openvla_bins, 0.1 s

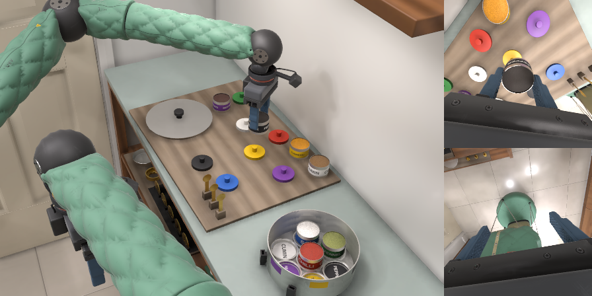R -229 178 906, -1 77 63, 45 57 -69, 110. L 98 -78 1400, -1 77 64, -46 56 -69, 53. Base. Camera 975, 1 -77 -63

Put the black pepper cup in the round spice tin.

128 128 128 128 128 128 255 135 140 114 128 131 129 99 128 128 128
